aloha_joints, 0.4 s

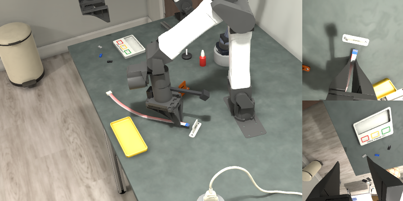R joints 1 25 75 80 91 0, 397 -295 117, -1 -2 -100, -2 100 -2, 75. L joints 11 2 126 55 92 -29, 269 285 22, -5 4 -100, 64 77 0, 11. Camera 492 1200 950, -11 -74 -66, -97 23 -9
[0.196, 0.039, 2.202, 0.953, 1.603, -0.499, 0.15, 0.025, 0.434, 1.313, 1.402, 1.595, 0.006, 1.00]

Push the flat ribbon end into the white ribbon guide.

[0.195, 0.016, 2.232, 0.953, 1.609, -0.501, 0.11, 0.025, 0.434, 1.313, 1.402, 1.595, 0.006, 1.00]
